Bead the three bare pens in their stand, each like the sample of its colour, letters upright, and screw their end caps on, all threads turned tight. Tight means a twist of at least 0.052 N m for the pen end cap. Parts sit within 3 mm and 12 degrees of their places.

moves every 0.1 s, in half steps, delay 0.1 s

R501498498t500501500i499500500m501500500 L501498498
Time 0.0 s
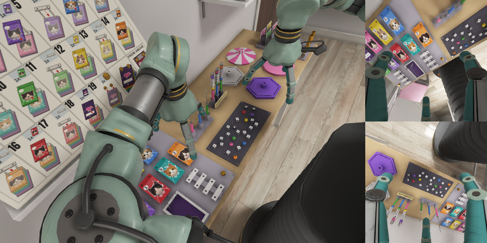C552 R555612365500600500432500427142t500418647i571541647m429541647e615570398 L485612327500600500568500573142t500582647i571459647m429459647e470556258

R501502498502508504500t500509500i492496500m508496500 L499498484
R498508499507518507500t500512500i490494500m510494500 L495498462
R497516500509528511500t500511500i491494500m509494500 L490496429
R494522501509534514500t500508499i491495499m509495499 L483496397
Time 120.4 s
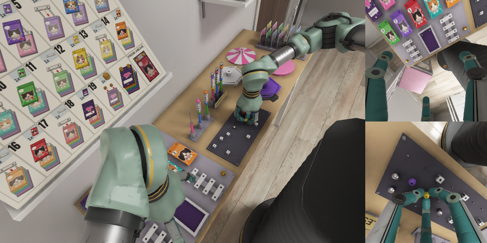C552 R544672377500600500447500415012t500487648i513507648m487508648e609598402 L476611276500600500561500579142t500582647i571459647m429459647e473558206

R501482498500498500500i495497497
R497460497500494500500m505497498
R486430495499488502500
R473406492499484502500
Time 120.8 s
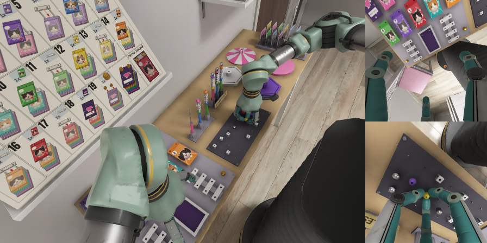C552 R544670377500600500448500415011t500487646i512507646m488507646e608597402 L476612276500600500561500579142t500582647i571459647m429459647e473558206

R451392486497480503500
R436390481497478503500
R421392478497476503500
R413396474499476502500
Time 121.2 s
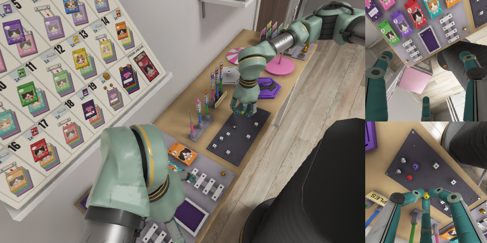C552 R539658376499600499455499411011t500487646i512507646m487507647e603589402 L477611276500600500561500579142t500582647i571459647m429459647e473558206

R406402473499476502500
R400408471499476502500
R396414470497476503500
R393420470497476503500
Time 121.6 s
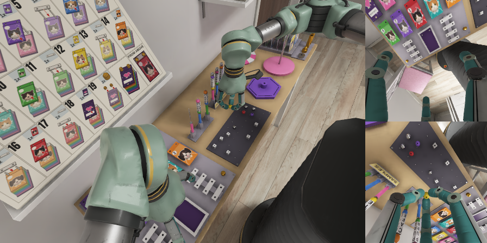C552 R523641372499600498468497405011t500487646i512507646m487507647e590579399 L476611276500600500561500579142t500582647i571459647m429459647e473558206

R389426469499478504500
R386432469499478504500
R389444469499478504500
R393456470499476504500
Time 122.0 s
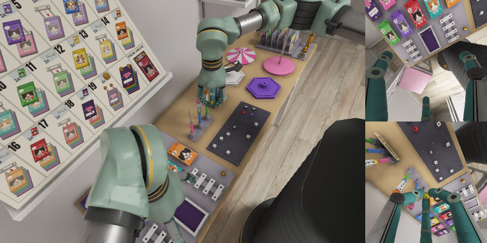C552 R508630368498600496479496402011t500487646i512507646m487507647e575571391 L476611276500600500561500579142t500582647i571459647m429459647e473558206

R411470475499476504500
R431480479499478504500
R458488487499484504500
hold
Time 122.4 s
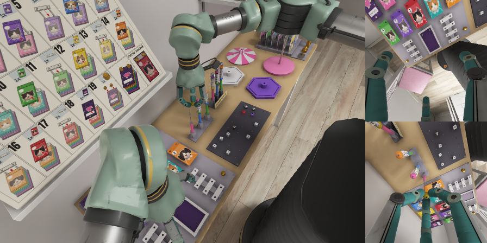C552 R490624364497600495493495400011t500487646i512507646m487507647e562567380 L476612276500600500561500579142t500582647i571459647m429459647e473558206

hold
hold
hold
hold
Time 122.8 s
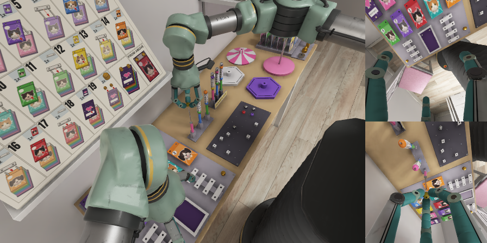C552 R487623363496600495497494400011t500487646i512507646m487507647e560567378 L476611276500600500561500579142t500582647i571459647m429459647e473558206

hold
hold
hold
R506498500
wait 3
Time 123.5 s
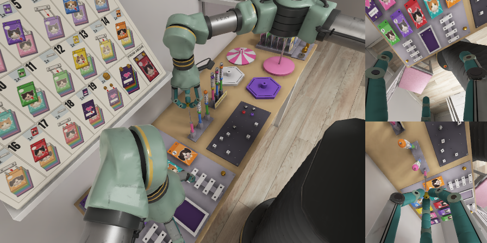C552 R487623363496600495497495400011t500487646i512507646m487507647e560567378 L476611276500600500561500579142t500582647i571459647m429459647e473558206

R504510501501500498500
R504522501503500497500
R504528501
R503530500
R503540500
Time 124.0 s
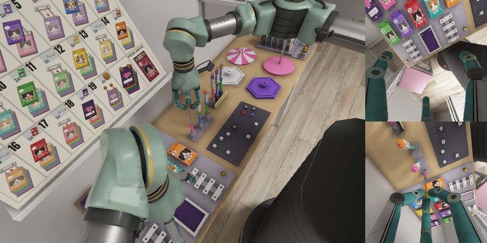C552 R488626363497600495497495400011t500487646i512507646m487507647e560568377 L476611276500600500561500579142t500582647i571459647m429459647e473558206

R504552501497500503500
R504564501495500506500
R506568502493500508500
R504572501
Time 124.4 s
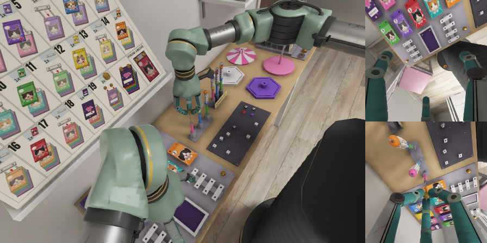C552 R488632363497600495497495400011t500487646i512507646m487507647e560573378 L476612276500600500561500579142t500582647i571459647m429459647e473558206

R504568501496500505500
R503554500i496497499m506497497
R503538500
R503520500
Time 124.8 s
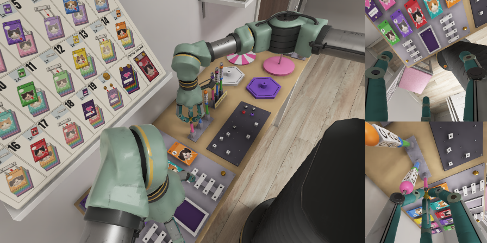C552 R488644363494600492497492400011t500488646i512507646m487507647e561581379 L476611276500600500561500579142t500582647i571459647m429459647e473558206

hold
hold
hold
Rt500503499i496498498m504498498
Rt500501499i499499499m501499499
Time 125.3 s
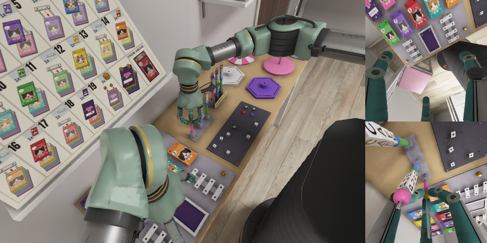C552 R488647363493599492497492400011t500488646i512507647m488507646e561583379 L476611276500600500561500579142t500582647i571459647m429459647e473558206

Rt500499500i501500500m499500500
Rt500498500i502501500m498501500
Rt500497500i503502500m497502500
Rt500496500i504502500m497502500
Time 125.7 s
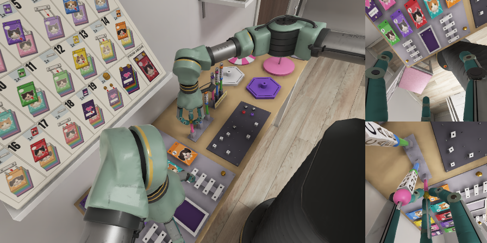C552 R488647363493599492497492400014t500486647i513507647m486508647e561583379 L476612276500600500561500579142t500582647i571459647m429459647e473558206

Rt500496500i503502500m498501500
hold
R503494500i500501500
R504476501
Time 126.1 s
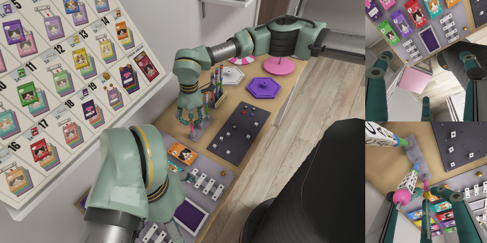C552 R488647363493599492497492400022t500481647i517509647m484510647e561583379 L476612276500600500561500579142t500582647i571459647m429459647e473558206

R503454500
R503418500504500495500
R505394497509500492500
R514386491508502494500
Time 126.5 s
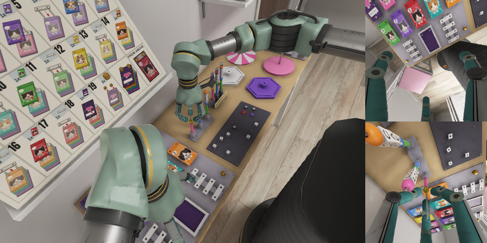C552 R488640363494600493497493400022t500481647i517510647m484509647e561579380 L476612276500600500561500579142t500582647i571459647m429459647e473558206

R527396481504504495500
R554434465501506498500
R579476450501508498500
R597524439501508498500
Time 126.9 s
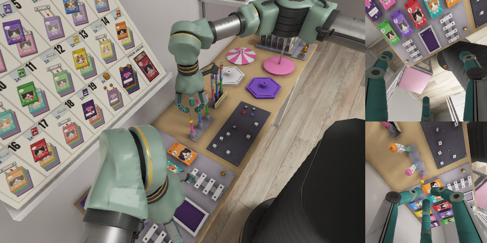C552 R490626361497600496495496400022t500481647i517510647m484509647e562568380 L476612276500600500561500579142t500582647i571459647m429459647e473558206

R601556434501508498500
R596580436500508497500
R591594439501508496500
R583606445501508496500
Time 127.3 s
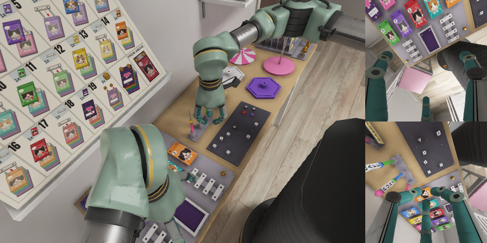C552 R506634350497600497490497400022t500481647i517510647m484509647e569573386 L476611276500600500561500579142t500582647i571459647m429459647e473558206

R575612451503508497500
R561616458501508498500
R550614467503510497500
R533600478503510497500
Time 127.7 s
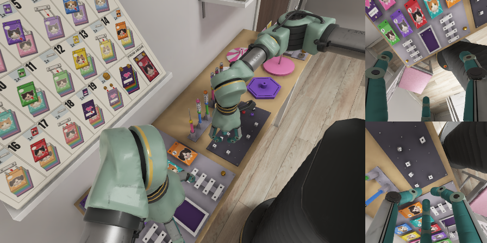C552 R517652342499600499486499401022t500481647i517510647m484509647e572585388 L476612276500600500561500579142t500582647i571459647m429459647e473558206

R519580487503508497500
R510550495
hold
hold
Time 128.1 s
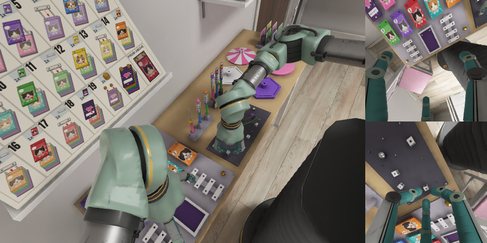C552 R520664340500600500482500402022t500481647i517510647m484509647e572594386 L476612276500600500561500579142t500582647i571459647m429459647e473558206

hold
hold
R503510500
R503522500
R503532500
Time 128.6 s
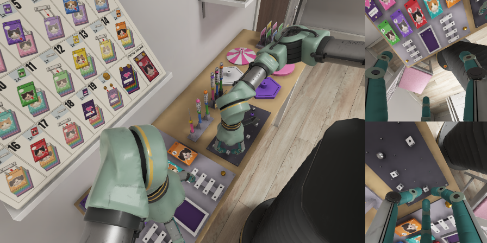C552 R520665340500600500482500402022t500481647i517510647m484509647e572595386 L476611276500600500561500579142t500582647i571459647m429459647e473558206

R502534501
R502530501
R503524500
hold
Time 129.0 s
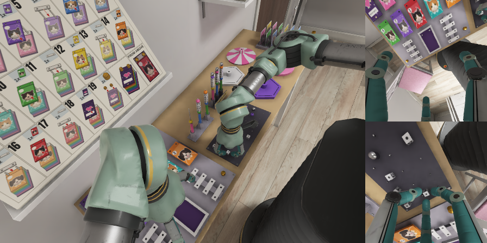C552 R520670340501600500482500402022t500481647i517510647m484509647e572599385 L476612276500600500561500579142t500582647i571459647m429459647e473558206

hold
hold
Rt500504500i496497500m504498500
Rt500505500i495497500m504497500
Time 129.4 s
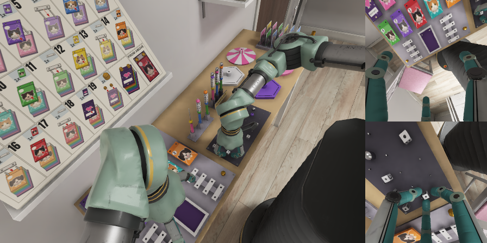C552 R520672340500600500482500402021t500481647i516509647m484509647e573600385 L476611276500600500561500579142t500582647i571459647m429459647e473558206

Rt500505500m504497500
Rt500505500i495497500m505497500
Rt500500499i495497500m501500500
Rt500499500i495497500
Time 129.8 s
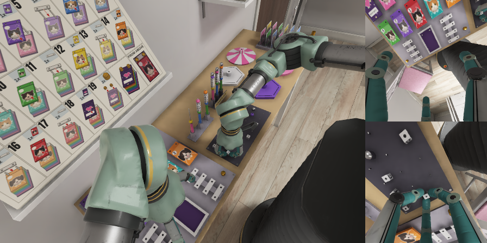C552 R520672340500600500482500402011t500486647i511506647m487508647e573600385 L476612276500600500561500579142t500582647i571459647m429459647e473558206

Rt500504498i496498498m505497498
Rt500509497i495497496m509494495
R502498501
R503478500m507494496
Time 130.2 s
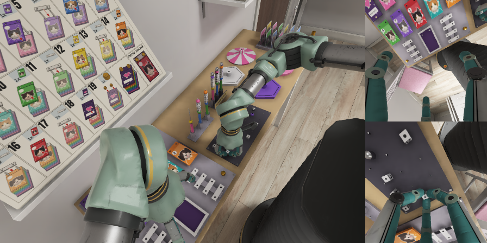C552 R520672340500600500482500402008t500487647i508505646m489508647e573600385 L476612276500600500561500579142t500582647i571459647m429459647e473558206

R500454503499500502500t500506497
R491418508497498503500t500504498i498499499m504494497
R477392517
R463376526497496503500
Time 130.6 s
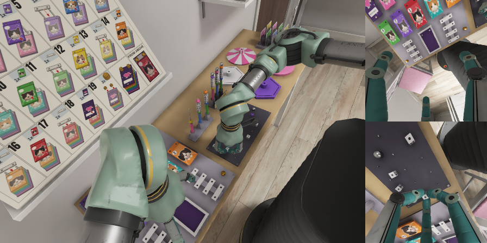C552 R519665341500600499482499402008t500487647i508505646m489508647e573597386 L476612276500600500561500579142t500582647i571459647m429459647e473558206

R450370536497496503500t500505498
R439372545497494503500
R430376550497494503500
R423382555497494503500
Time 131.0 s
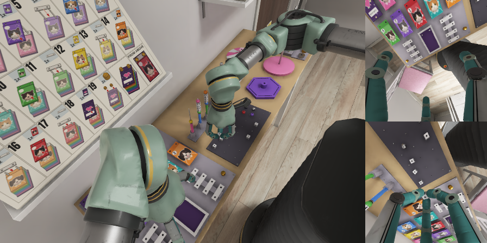C552 R511646347498600498484498401008t500487647i508505646m488508647e571584387 L476611276500600500561500579142t500582647i571459647m429459647e473558206

R417388558497494503500i499499500m505493497
R412402561496494505500
R412418561
R423440555496496505500
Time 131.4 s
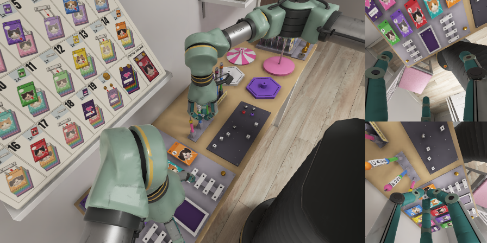C552 R498629356497600496488496401009t500487647i509505646m488507647e566572384 L476612276500600500561500579142t500582647i571459647m429459647e473558206

R438460546497496503500
R462478531497496503500
hold
hold
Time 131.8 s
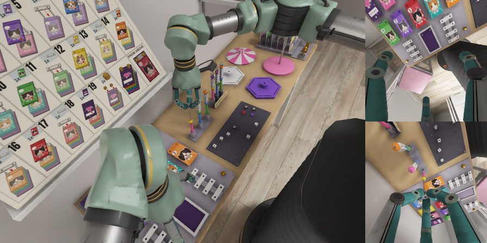C552 R488623362496600494490494401009t500487647i509505647m488507647e561567378 L476612276500600500561500579142t500582647i571459647m429459647e473558206

hold
R503498500
hold
R503500500
R504510498503500500500
R506522500505502497500
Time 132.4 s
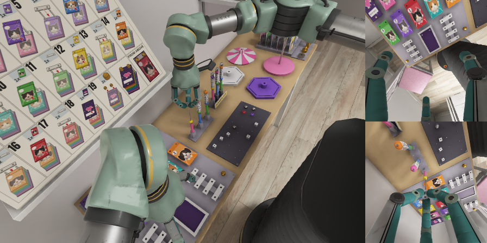C552 R487623363495600494490494401009t500487647i509505647m488507647e560566378 L476611276500600500561500579142t500582647i571459647m429459647e473558206

R507528498
R506530500
R504544498499500502500
R504562498496500505500
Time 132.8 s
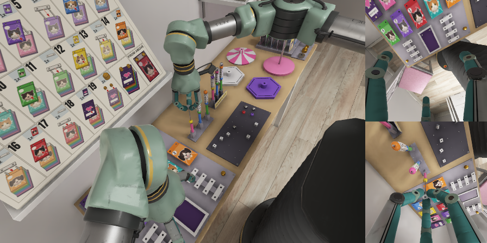C552 R488627363497600496489496401009t500487647i509505647m488507647e560568378 L476612276500600500561500579142t500582647i571459647m429459647e473558206

R506578500492500506500
R504582501492500506500
R506566502
R504544501
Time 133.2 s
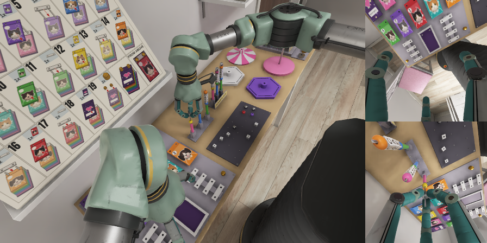C552 R488638363495600493490493401009t500487647i509505647m488507647e561576379 L476612276500600500561500579142t500582647i571459647m429459647e473558206

hold
hold
hold
hold
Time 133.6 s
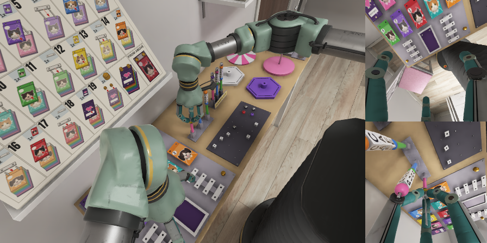C552 R488644363494599492490491401009t500487647i509505647m488507647e561580380 L476612276500600500561500579142t500582647i571459647m429459647e473558206

hold
hold
R504498498t500504499i500500499m504496498
Rt500501500i500500499m501499500
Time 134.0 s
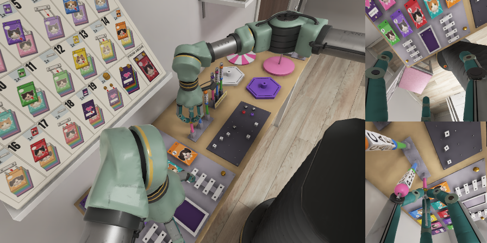C552 R488644363494599492490491401009t500487647i509505647m488507647e561580380 L476611276500600500561500579142t500582647i571459647m429459647e473558206

Rt500499500i501500500m499500500
Rt500497500i502501501m498501500
Rt500496499i503502500m497501499
Rt500495499i505503500m496502499
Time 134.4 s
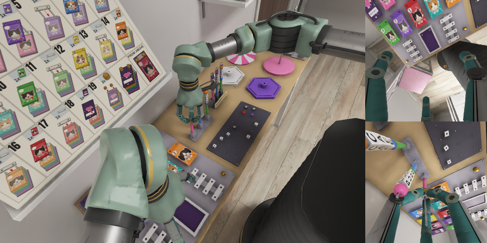C552 R488644363494599492490492401012t500485647i510505646m487509647e561580380 L476611276500600500561500579142t500582647i571459647m429459647e473558206

Rt500497500i506503500m497501500
R503498500
R503492500i503502500
R503474500i501501500
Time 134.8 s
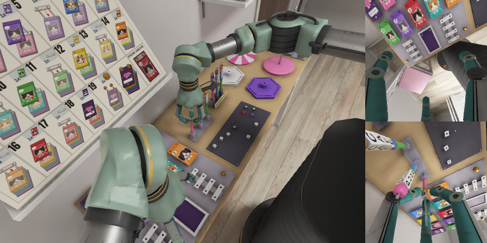C552 R488644363494599492490491401021t500481647i516509646m484510647e561580380 L476612276500600500561500579142t500582647i571459647m429459647e473558206

R503448500501500498500
R503414500505500497500
R507392498508500494500
R524392494505498497500
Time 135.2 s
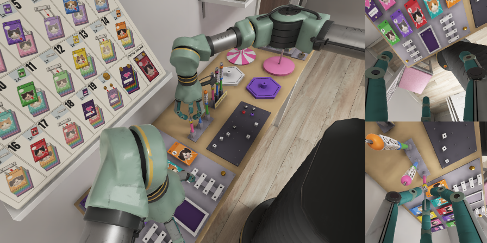C552 R488636363495600493490493401022t500481647i516509646m483510647e561576379 L476612276500600500561500579142t500582647i571459647m429459647e473558206

R548410491500494500500
R583438485499492502500e559476552
R612468479500490500500
R626504475501490498500
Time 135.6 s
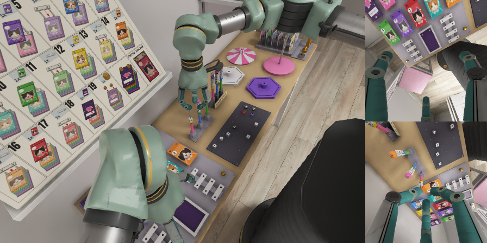C552 R493623361495600495492494400022t500481647i516509646m483510647e565567382 L476612276500600500561500579142t500582647i571459647m429459647e473558206

R622542477503490497500
R595580480503490497500
R564612487504490495500
R538632490504492495500
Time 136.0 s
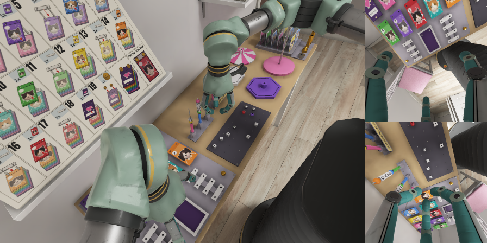C552 R511627358496600496497496400022t500481647i516509646m483510647e576570391 L477611276500600500561500579142t500582647i571459647m429459647e473558206

R521642494504490495500
R511640496504490498500
R507630498504490498500
R504608498504490498500
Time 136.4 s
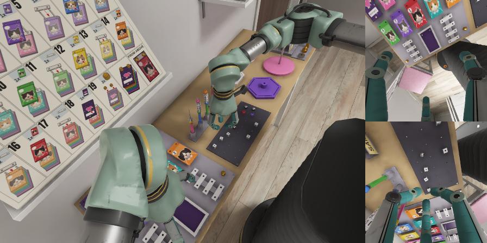C552 R515651356499600498503498400022t500481647i516509646m483510647e577583392 L476612276500600500561500579142t500582647i571459647m429459647e473558206

R503582500504492498500
R503550500
hold
R503506500500498500500
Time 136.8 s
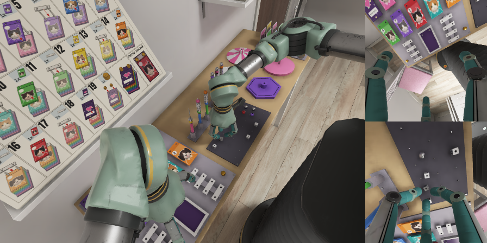C552 R516664357500600500507500400022t500481647i516509646m483510647e576591390 L476611276500600500561500579142t500582647i571459647m429459647e473558206

hold
R503498500
hold
R503500500
R501508498500498500500
R501516498500496500500
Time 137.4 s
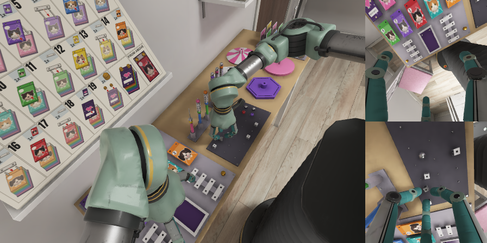C552 R516665356500600500508500400022t500481647i516509646m483510647e576592390 L476611276500600500561500579142t500582647i571459647m429459647e473558206

R501526498
R503532500
R503528500
R503522500
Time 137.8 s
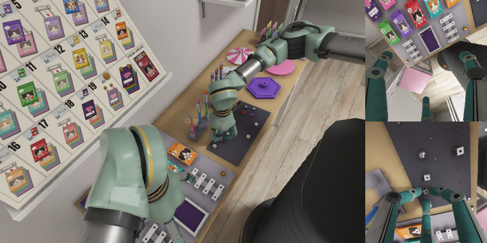C552 R515668356500600500509500400022t500481647i516509646m483510647e576594389 L476612276500600500561500579142t500582647i571459647m429459647e473558206

R503512500
hold
hold
hold
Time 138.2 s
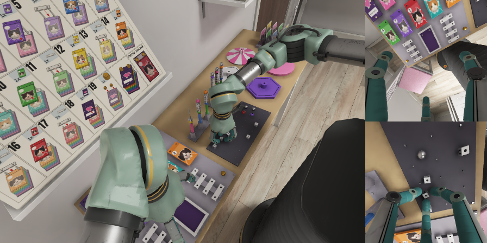C552 R516672356500600500509500400022t500481647i516509646m483510647e576596389 L476612276500600500561500579142t500582647i571459647m429459647e473558206

Rt500502499m501499499
Rt500506499i496498500m505497499
Rt500506500m505497500
Ri496498500
Rt500504500i496498500m504498500
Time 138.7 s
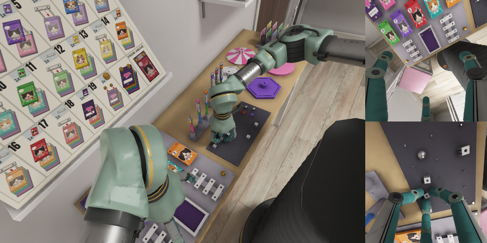C552 R516672356500600500509500400014t500486647i513508646m487508647e576596389 L476611276500600500561500579142t500582647i571459647m429459647e473558206

Rt500499500i496498500m500500499
Rt500502499i498499499m503498498
Rt500506497i494497496m507495496
Rt500506497i497498497m506496497
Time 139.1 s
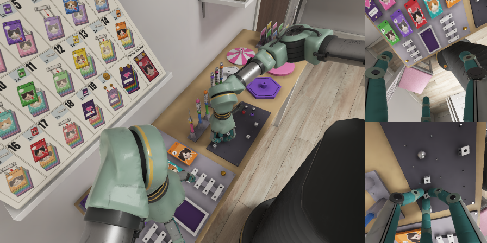C552 R516672356500600500509500400012t500486647i512507647m487508647e576596389 L476611276500600500561500579142t500582647i571459647m429459647e473558206

R503486500t500505498i497498498
R503468500500502500500
R496438502499504502500
R489412504497508503500
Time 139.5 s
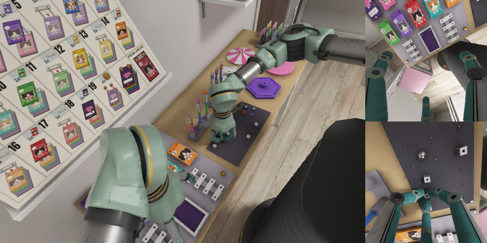C552 R516669356500600500509500400011t500487647i512507646m488508646e576596389 L476612276500600500561500579142t500582647i571459647m429459647e473558206

R479392506497510503500
R466378508497512503500
R455374511496512502500
R445374511496512502500
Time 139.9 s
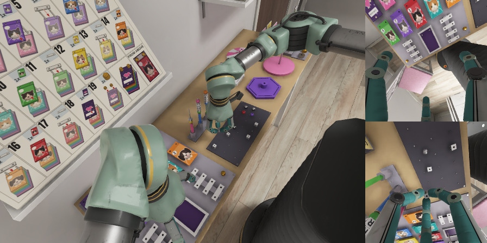C552 R512653357499600499503499400011t500487647i512507646m488508646e575587390 L476611276500600500561500579142t500582647i571459647m429459647e473558206

R437378514495512503500
R430382516496510505500
R425392516496510505500
R422404516497512503500
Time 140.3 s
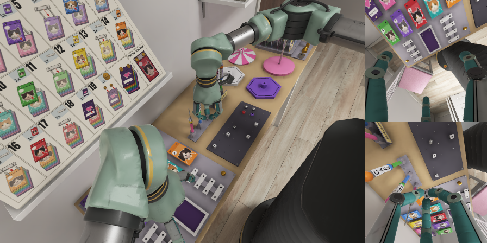C552 R502635360497600496497496400011t500487647i512507646m488508646e570576388 L476612276500600500561500579142t500582647i571459647m429459647e473558206

R427426516496512502500
R436448515496512502500m504495498
R455470511497510503500
R475484507
